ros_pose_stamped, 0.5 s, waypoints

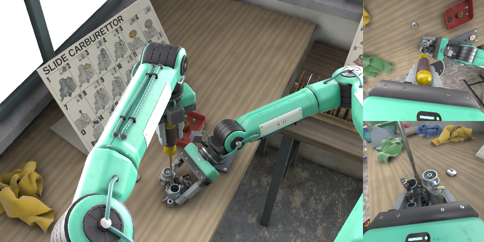R 561 -60 20, 29 84 -46, 94 -33 0, 75. L 555 -57 252, -8 4 -100, -41 -91 0, 31. Base. Camera 139 433 1053, 40 -51 -76, -79 -61 -1
right_pose: {position: {x: 0.5607, y: -0.0603, z: 0.0202}, orientation: {x: -0.699, y: -0.494, z: -0.421, w: 0.301}}
right_gripper: {position: 0.0750}
left_pose: {position: {x: 0.5546, y: -0.0568, z: 0.2518}, orientation: {x: -0.977, y: 0.209, z: 0.041, w: 0.011}}
left_gripper: {position: 0.0307}
base: {forward: 0.0000, left: 0.0000, turn_left: 0.000}

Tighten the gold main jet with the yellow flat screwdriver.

right_pose: {position: {x: 0.5605, y: -0.0603, z: 0.0201}, orientation: {x: -0.699, y: -0.494, z: -0.421, w: 0.301}}
right_gripper: {position: 0.0652}
left_pose: {position: {x: 0.5550, y: -0.0590, z: 0.2494}, orientation: {x: -0.977, y: 0.209, z: 0.042, w: 0.011}}
left_gripper: {position: 0.0000}
base: {forward: -0.0001, left: 0.0002, turn_left: 0.000}
